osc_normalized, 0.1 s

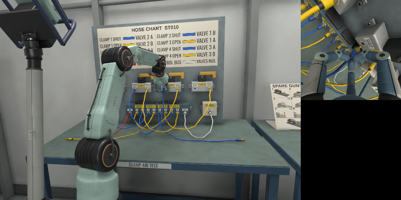R 625 -179 255, 63 -6 -78, 29 -90 31, 8, tips 0 -12 132, 14 8 130, -7 5 132. Base. Camera -699 -310 463, 97 16 -19, 15 -99 -4

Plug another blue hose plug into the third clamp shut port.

[0.015, 0.001, 0.001, 0.000, 0.000, 0.000, 1.00, 0.000, 0.000, 0.000, 0.000, 0.000, 0.000, 0.000, 0.000, 0.000, 0.000, 0.000, 0.000]
